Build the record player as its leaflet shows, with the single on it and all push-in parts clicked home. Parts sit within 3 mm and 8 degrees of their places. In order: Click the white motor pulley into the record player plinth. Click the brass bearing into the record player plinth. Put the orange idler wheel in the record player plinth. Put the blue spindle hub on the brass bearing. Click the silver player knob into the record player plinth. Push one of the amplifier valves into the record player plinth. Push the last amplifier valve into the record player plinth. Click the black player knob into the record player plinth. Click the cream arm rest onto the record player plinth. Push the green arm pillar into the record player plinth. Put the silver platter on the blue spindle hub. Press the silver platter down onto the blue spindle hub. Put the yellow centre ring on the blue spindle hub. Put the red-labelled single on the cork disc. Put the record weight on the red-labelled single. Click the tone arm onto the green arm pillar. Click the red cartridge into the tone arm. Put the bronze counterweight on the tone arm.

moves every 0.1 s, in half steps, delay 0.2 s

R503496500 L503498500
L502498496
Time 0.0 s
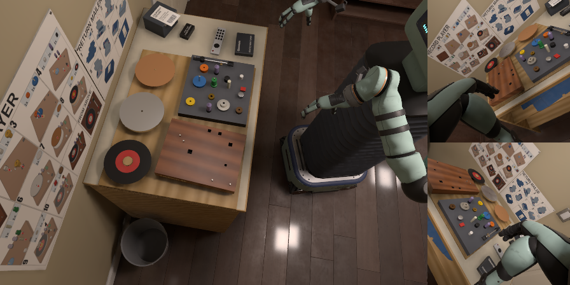C567 R583700451500600500400500491080t513490603i518589604m503590605e637700503 L593703362500600500600500509081t513510603i518411604m503410605e644681298

L499496486498502497500e503484488
L498494467492506493500e506460471
R502498499 L499488444490508490500e514434455
L496478424492506489500e529412442
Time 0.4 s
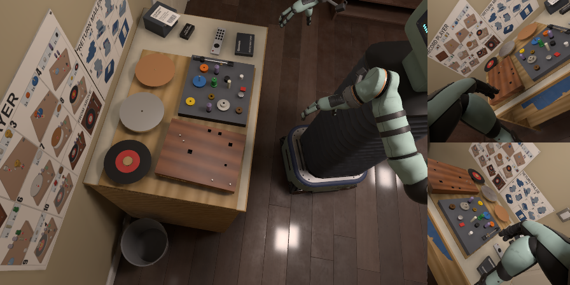C567 R583699451500600500400500491080t513490603i518589604m503590605e637700504 L593703360502600498600498508081t513510603i518411604m503410605e645680297

L495464405492506489500e542394442
L496450394496504491500e559384445
L501434390501498494500e575382450
L505420395504496502500e586386464
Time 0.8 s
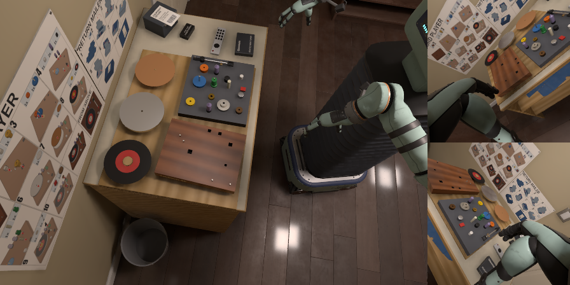C567 R583700450500600500400500491080t513490603i518589604m503590605e637700503 L592698341510599492599490503081t513510603i518411604m503410605e651661286

L506412404506494508500e589402477
L507412415508492511500e585422487
L509424431508492514500e574442496
L510442453507494512500
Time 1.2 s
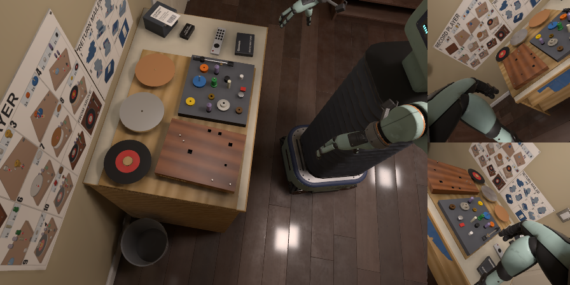C567 R583699450500600500400500491080t513490603i518589604m503590605e636701503 L592681319508600496600493506081t513510603i518411604m503410605e670637277

L505466474503498508500
L501486492
hold
hold
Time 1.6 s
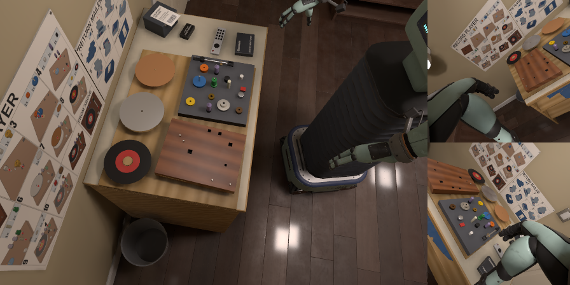C567 R583700450500600500400500491080t513490603i518589604m503590605e637701503 L594671310500600500600500509081t513510603i518411604m503410605e682628277

hold
hold
hold
L504496502
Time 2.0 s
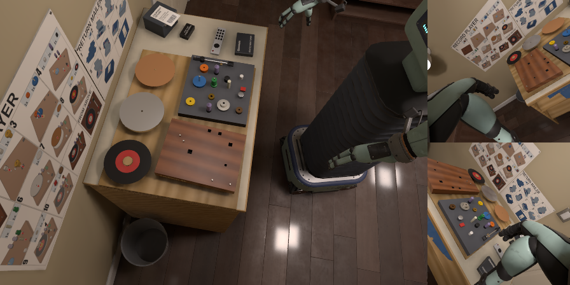C567 R583700450500600500400500491080t513490603i518589604m503590605e637701503 L593671310500600500600500509081t513510603i518411604m503410605e682628277

L505494504
hold
hold
hold
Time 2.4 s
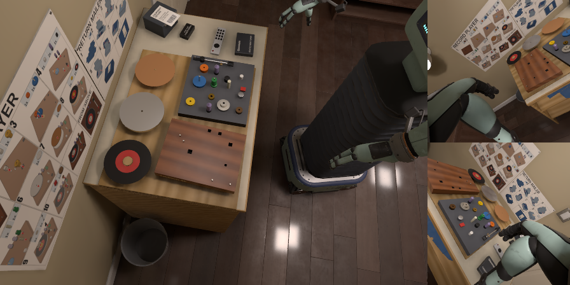C567 R583700450500600500400500491080t513490603i518589604m503590605e637701503 L594670310500600500600500509081t513510603i518411604m503410605e683628277

R498496504502496499500
R483496515505488494500e488480514
R462490533511476487500e477456529
R445476553513466483500e470434540
R429452569508460484500e467414546
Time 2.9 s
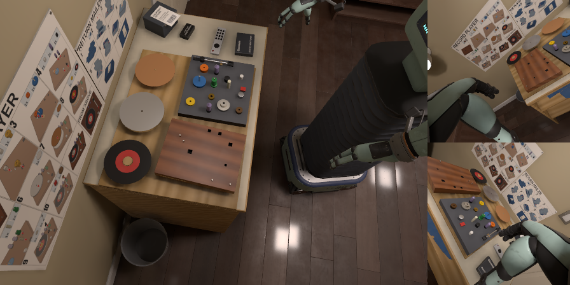C567 R581699452502600502401503487080t513490603i518589604m503590605e635699504 L594670310500600500600500509081t513510603i518411604m503410605e683628277

R423424581500460493500e473404547
R428400585490462503500e483402545
R440390581485468511500e491410539
R457398566485476516500e499430528
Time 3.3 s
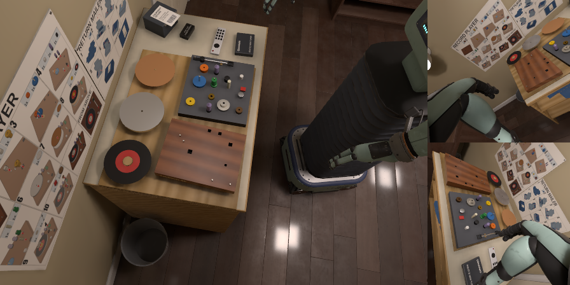C567 R566690466511599510409514460080t513490603i518589604m503590605e629681514 L594670310500600500600500509081t513510603i518411604m503410605e683628277

R474426546489484515500e500456517
R489462523e500478507
R498488507500498503500
hold
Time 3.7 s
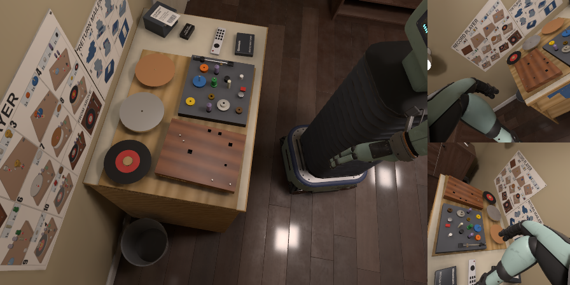C567 R555669480502600500418501443080t513490603i518589604m503590605e628665521 L594670310500600500600500509081t513510603i518411604m503410605e683627277

hold
hold
hold
hold
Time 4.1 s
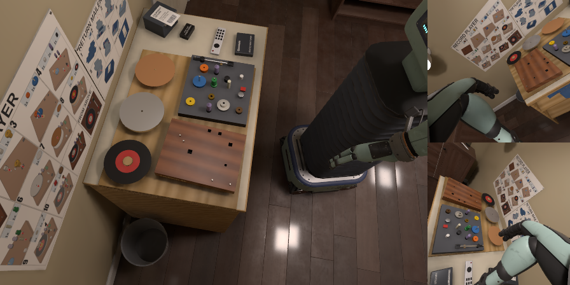C567 R555668480500600500419500442080t513490603i518589604m503590605e628664521 L594670310500600500600500509081t513510603i518411604m503410605e683628277

R506496501
hold
R504496499
hold
hold
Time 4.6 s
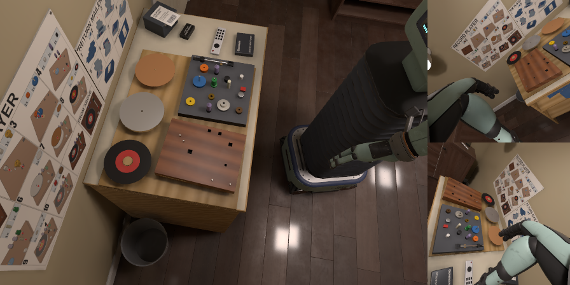C567 R555668480500600500419500442080t513490603i518589604m503590605e628664521 L594670310500600500600500509081t513510603i518411604m503410605e683628277

hold
hold
Ri501500500m501500500
Ri502500500
Rm502500500
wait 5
B503505498
B507513494
B513522489
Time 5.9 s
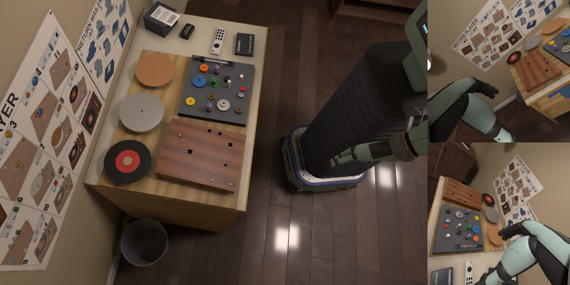C567 R555668480500600500419500442080t513490603i520589604m506590605e628664521 L594670310500600500600500509081t513510603i518411604m503410605e683628277

B518530485
B523538482
B526545479
L499500496 B530550477
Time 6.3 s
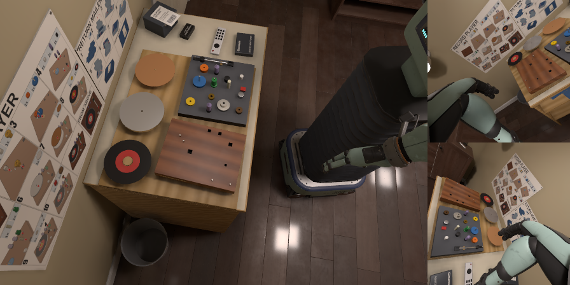C567 R554668477500600500417500444080t513490603i520589604m506590605e627664513 L587669305500600500600500506081t513510603i518411604m503410605e674628268

B532553475
B533556473
B534557473
B534556474
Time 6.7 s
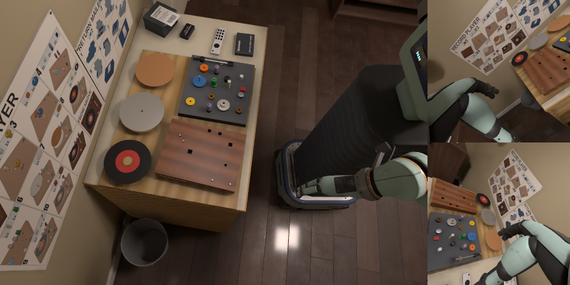C567 R547668462500600500413500450080t513490603i520589604m506590605e623664496 L568670289500600500600500499081t513510603i518411604m503410605e653628247

B532554475
B530550476
B527545478
B523539481
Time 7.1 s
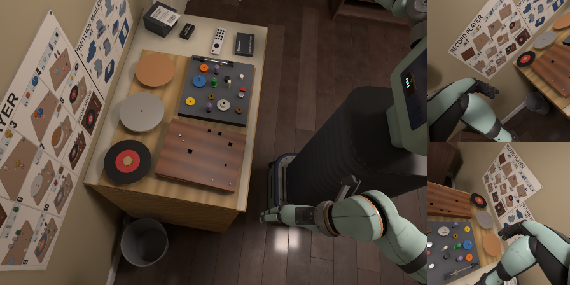C567 R538668448501600500409501458080t513490603i520589604m506590605e617664475 L545671274500600500600500491081t513510603i518411604m503410605e627628225

B519532485
B514524489
B509515493
hold
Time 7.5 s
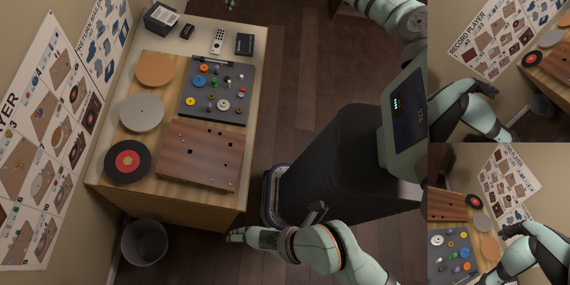C567 R532668438501600500407501463080t513490603i520589604m506590605e613664461 L529671264500600500599500485081t513510603i518411604m503410605e607627211

hold
hold
hold
hold
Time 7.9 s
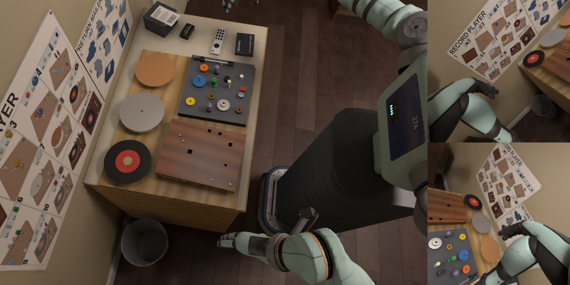C567 R530668437501600500407501464080t513490603i520589604m506590605e612664459 L525670262500600500599500484081t513510603i518411604m503410605e603627208

hold
hold
hold
hold
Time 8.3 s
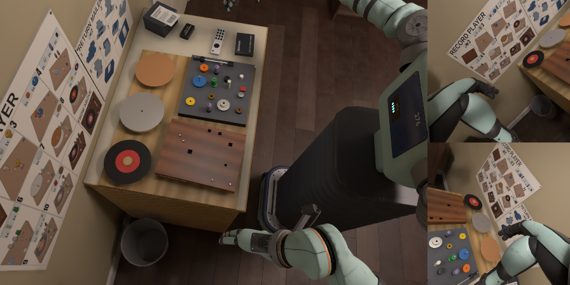C567 R531668437500600500407500464080t513490603i520589604m506590605e611664458 L525670263500600500599500484081t513510603i518411604m503410605e603628208

hold
R504500502 L504498502
R500508500e504498505 L500508500e496514501
R499518498e508500511 L499520498e496526501
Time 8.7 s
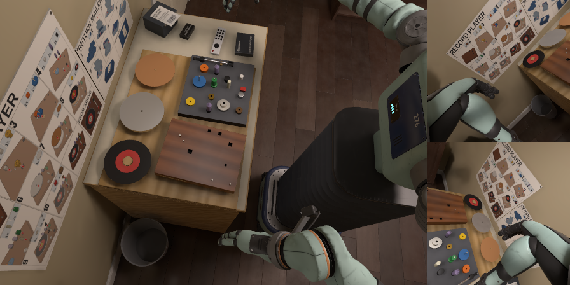C567 R531668437500600500407500464080t513490603i520589604m506590605e611664458 L525670263500600500599500484081t513510603i518411604m503410605e603627208

R502528499e508510511 L500530497e496536501
R502536499e508518511 L502536499e497538500
R503542500e508524511 L503542500500500500500e497540500
R504546502e505530511 L503544500e496542501
